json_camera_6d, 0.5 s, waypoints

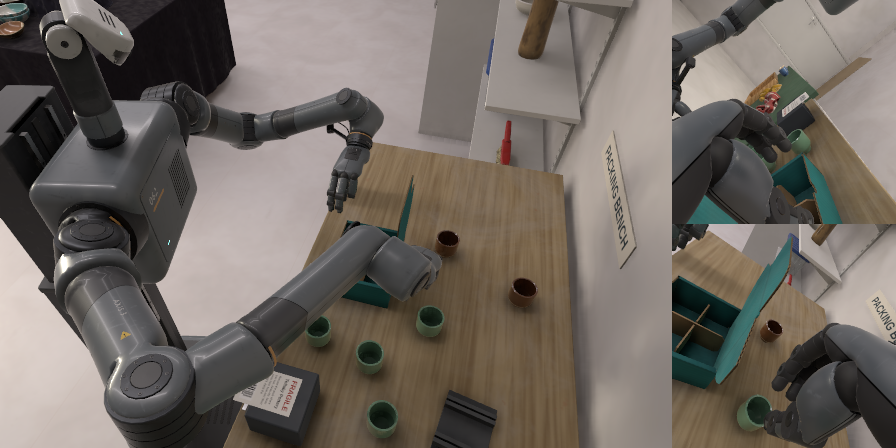R 139 120 876, 3 66 75, 52 -65 55, 20, tips 17 29 124, 25 65 125, 6 65 124, -13 40 66. L 9 -57 1132, -11 91 40, 27 -36 89, 60, tips 17 -9 124, 27 -85 125, 6 -85 125, -13 -41 67. Base. Camera 941, 0 -69 -72
{"right": {"position": [0.139, 0.120, 0.876], "rotation": [-0.853, -0.376, 0.361, 0.521, -0.652, 0.551], "gripper": 0.020, "thumb": [0.017, 0.029, 0.124], "index": [0.025, 0.065, 0.125], "middle": [0.006, 0.065, 0.124], "ring": [-0.013, 0.040, 0.066]}, "left": {"position": [0.009, -0.057, 1.132], "rotation": [-0.957, -0.206, 0.204, 0.268, -0.362, 0.893], "gripper": 0.060, "thumb": [0.017, -0.009, 0.124], "index": [0.027, -0.085, 0.125], "middle": [0.006, -0.085, 0.125], "ring": [-0.013, -0.041, 0.067]}, "base": [0.000, 0.000, 0.000]}

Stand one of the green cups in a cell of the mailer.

{"right": {"position": [0.214, 0.202, 0.971], "rotation": [-0.852, -0.374, 0.367, 0.523, -0.651, 0.551], "gripper": 0.021, "thumb": [0.017, 0.029, 0.124], "index": [0.026, 0.066, 0.125], "middle": [0.006, 0.065, 0.124], "ring": [-0.013, 0.040, 0.066]}, "left": {"position": [0.009, -0.057, 1.132], "rotation": [-0.957, -0.206, 0.204, 0.268, -0.362, 0.893], "gripper": 0.060, "thumb": [0.017, -0.009, 0.124], "index": [0.027, -0.084, 0.125], "middle": [0.006, -0.085, 0.125], "ring": [-0.013, -0.041, 0.067]}, "base": [0.000, 0.000, 0.000]}
